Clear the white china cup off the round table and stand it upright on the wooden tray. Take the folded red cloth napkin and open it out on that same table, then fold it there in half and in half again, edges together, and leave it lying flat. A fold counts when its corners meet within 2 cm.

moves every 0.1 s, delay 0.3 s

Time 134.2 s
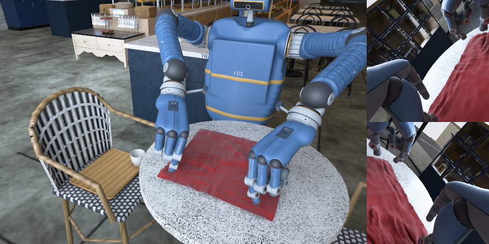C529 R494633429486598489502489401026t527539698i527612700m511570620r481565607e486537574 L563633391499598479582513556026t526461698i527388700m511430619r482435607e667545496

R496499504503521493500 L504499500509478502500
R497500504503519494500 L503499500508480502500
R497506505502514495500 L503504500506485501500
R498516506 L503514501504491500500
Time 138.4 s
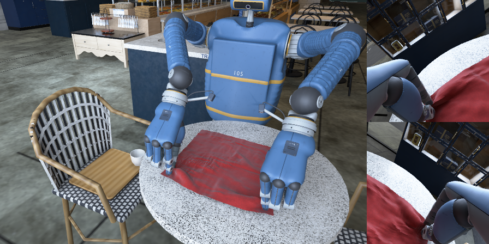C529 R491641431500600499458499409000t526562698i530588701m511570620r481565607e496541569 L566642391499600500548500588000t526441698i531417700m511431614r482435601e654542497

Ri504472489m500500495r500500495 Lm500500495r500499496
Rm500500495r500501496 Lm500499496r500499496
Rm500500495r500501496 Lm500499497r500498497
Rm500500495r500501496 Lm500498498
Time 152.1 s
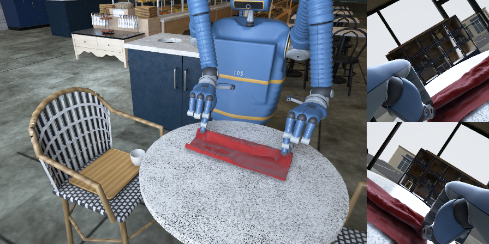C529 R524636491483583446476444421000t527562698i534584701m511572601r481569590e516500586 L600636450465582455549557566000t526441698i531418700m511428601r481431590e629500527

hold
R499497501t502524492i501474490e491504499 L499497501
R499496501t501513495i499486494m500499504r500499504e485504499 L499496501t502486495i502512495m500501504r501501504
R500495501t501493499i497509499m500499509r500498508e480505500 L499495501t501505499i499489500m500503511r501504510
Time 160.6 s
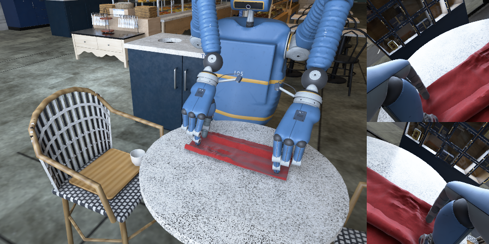C529 R522641481500600500451500413028t526538698i527611700m511570620r481565607e524496589 L591641439500600500554500584037t527470698i527384700m511430620r482435606e652494526

R502498505i500498500 L503499506t500492500i501508500m500500497r500500498
R502498505 L503499505501500499500t501489499i501512499m500501495r500500495
R502498505 L502499506m500501495
R502498505501500499500i500499500 L502499505t500494500i500505500m500500495r500500495
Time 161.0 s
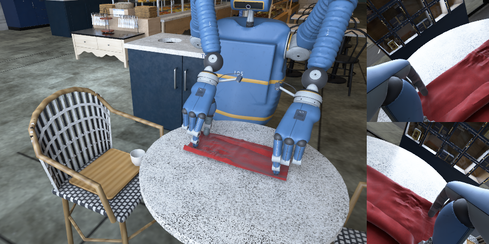C529 R523641483500600500451500413050t526524698i526629699m511570620r481565607e522496589 L592641440500600500554500584052t526480698i526374700m511430620r482435606e656494526

R501498506 L502498506501500499500m500500495r500500495
R502498505501500499500 L503499506t499507501i499489501m500500504r500500506
R502498505501500499500 L502499506501500499500m500500504
R502498505 L502498505m500499507
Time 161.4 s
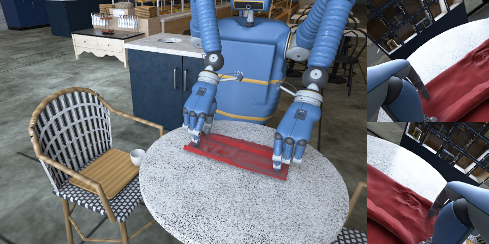C529 R523641484500600501451501413049t526524698i526626699m511570620r481565607e522495590 L592641441500600501554499584035t527469697i527385699m511430614r482435601e653492527

R502498505 L502499505
R502498505501500499500 L503498505501500499500e480502502
R502498505 L502499505e480502502
Le480502501
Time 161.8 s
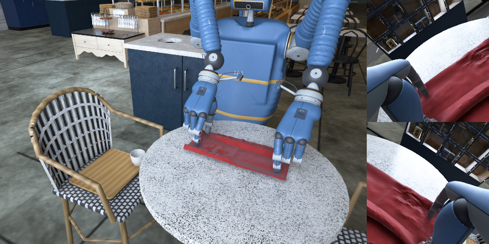C529 R524641485501600502450503413049t526524698i526626699m511570620r481565607e520495590 L593641442501600502554498584047t526475698i526375700m511430617r482435606e648491529

hold
L501499502
hold
hold
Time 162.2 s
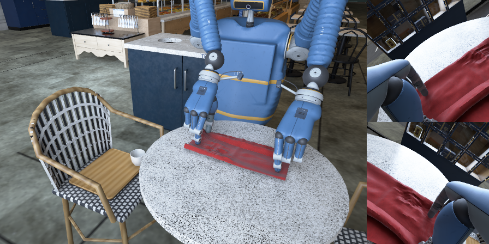C529 R525641486502600503450504413049t526524698i526626699m511570620r481565607e520495591 L594641443501600503554497584048t526476698i526374700m511430619r482435607e646490531

hold
hold
R500499503t500492500i500508500 L500498503t500506500i500494500
R501498504t500483500i500517500 L501498504501500499500t500514500i500486500
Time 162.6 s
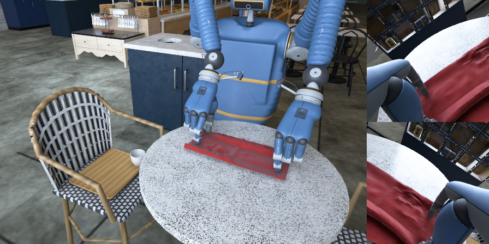C529 R525641486502600503451504413049t526524698i526626699m511570620r481565607e520495590 L594641443502600503554496584048t526476698i526374700m511430619r482435607e645490531

R501498505t500480500i500520500 L502498505t500521500i500479500
R502498505500500500500t500485500 L502498505
R502498505t500493500 L502499505i500491500
R503499505t500498500 L503499505i500498500
R502499505501500500500 L502499505
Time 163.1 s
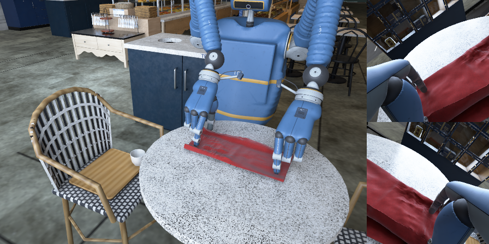C529 R525641487502600503451504413077t526505698i526645700m511570620r481565607e520494591 L594641444502600504554495584075t526493698i526356700m511430619r482435607e643490532

R502499505 L502498505i500501500
R501499505 L502498505
R502499505 L502498505
R502498506 L503499506
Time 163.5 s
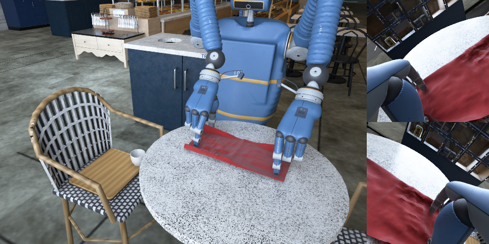C529 R526641488502600504451504413082t526501698i526648700m511570620r481565607e521494591 L595641445502600504554495584082t526498698i526352700m511430619r482435607e643489532

R502498506 L503499506
R502498506499500500500 L503499506
R502498505 L502499506
R502498505e497504497 L502499505
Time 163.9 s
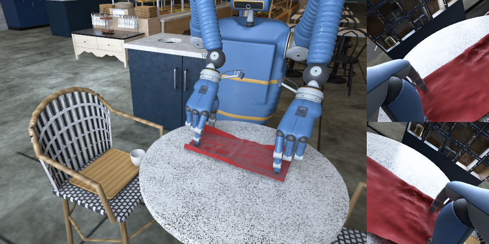C529 R527641489502600504451505413082t526501698i526648700m511570620r481565607e521493592 L596641446503600504554495584082t526498698i526352700m511430619r482435607e645489533

Re495505496 L502499505
R501499504
hold
hold
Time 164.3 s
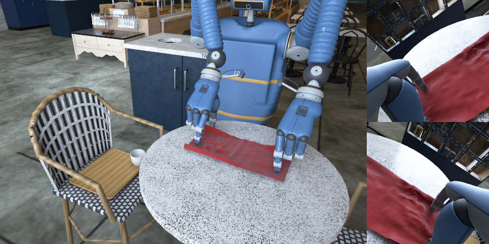C529 R527641491502600503451504413082t526501698i526648700m511570620r481565607e523492592 L597641447503600504554495584082t526498698i526352700m511430619r482435607e648488532

hold
hold
R500494502 L500495502
R500488503 L501490503
R502479507 L502482506
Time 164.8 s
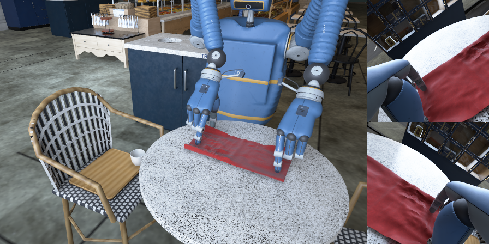C529 R528641491502600504451504413082t526501698i526648700m511570620r481565607e523492593 L597641448502600504554495584082t526498698i526352700m511430619r482435607e649488532

R503470510500499500500 L504474509
R500460511498495501500e482484522 L506463511498501501500e487483526
R495452510496490502500e476480528 L509454511496504502500e502479529
R490450508495486502500 L510449509495506504500e518479527
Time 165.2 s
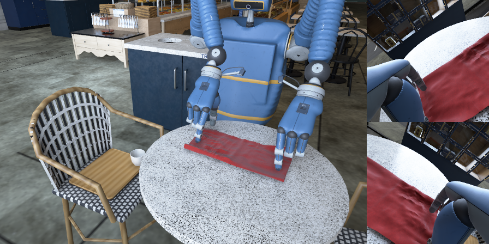C529 R528637492502600504450504413082t526501698i526648700m511570620r481565607e522491594 L597638448502600504554495584082t526498698i526352700m511430619r482435607e646487535

R489452506494484502500 L510450507494507504500e522482524
R488462504495486502500 L507459505495507504500e519488517
R491472503496489501500 L506470503497505503500e511493511
R494484503 L504482502
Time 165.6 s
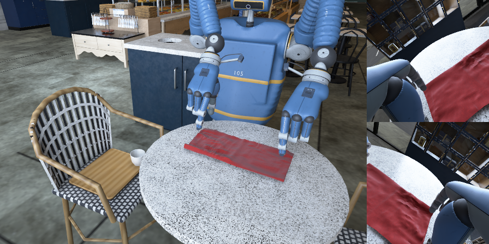C529 R527623494500600499460499408082t526501698i526648700m511570620r481565607e518483604 L600624451500600500558501582082t526498698i526352700m511430619r482435607e649479545

hold
L500496501500501500500
L499498501
R500498501
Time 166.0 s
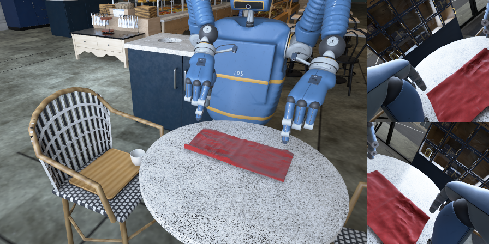C529 R524614495499600495471495404082t526501698i526648700m511570620r481565607e511479612 L602615452496600496562506578082t526498698i526352700m511430619r482435607e656475551

hold
R499499501500499500500 Lt500496500i500503500
R496503499501497500500 Lt500488500i500511500
R493509497503494500500 Lt500488500i500511500
R487517492505490499500 Lt500489500i500511500
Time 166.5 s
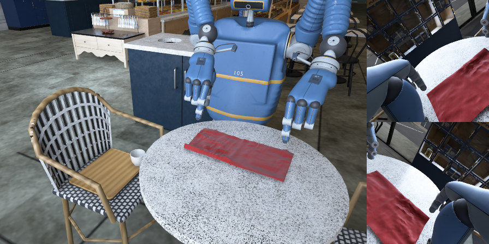C529 R524614495499600495471495404082t526501698i526648700m511570620r481565607e510479613 L602615451496600496563506578081t526498698i526352700m511430619r482435607e656475551

R482525489507486498500 Lt500490500i500511500
R478531487508483498500 Lt500490500i500511500
R478533488508483498500 Lt500491500i500512500
R483534491505487498500 Lt500491500i500512500
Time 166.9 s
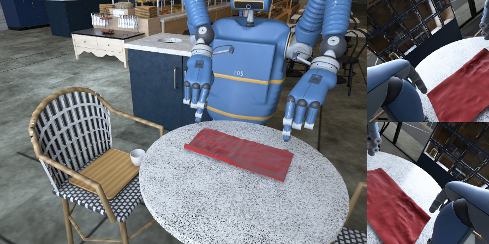C529 R522617493499600499478499402082t526501698i526648700m511570620r481565607e504482611 L602614451496600496563506578061t526484698i526366700m511430619r482435607e656475551

R488533493e469538479 Lt500491500i501512500
R493531496500497499500e488526481 L501498502t500491500i500506500
R496528498 Lt500490500i500506500
R496522498 Lt501496499i501507499m500500499r500500499
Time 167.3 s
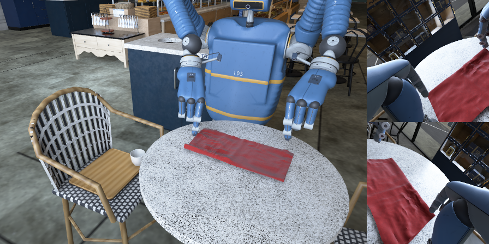C529 R515628490500600508495508400082t526501698i526648700m511570620r481565607e483497604 L601615451496600496563506578041t526472698i527382700m511430619r482435607e657475551

R496514497 Lt500497500i500503500m499500500r500500499
R495507495 Lt500495499i500505499
R495502494 Lt500489498i501509498m500500495r500500496
R495499494 Lt500499500i500501500m500500501r500500501
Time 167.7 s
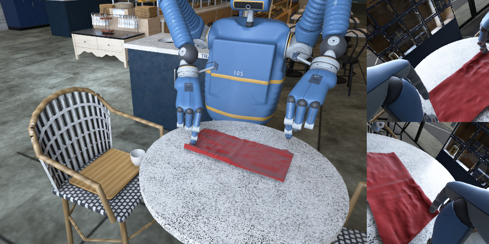C529 R514637488501600508497508400082t526501698i526648700m511570620r481565607e480503599 L602615452496600496563506578027t527463698i528390700m511430619r482435606e657475551

R495499495 Li499495501
R496498497 Li499494501m500500503
Lm500500501
hold
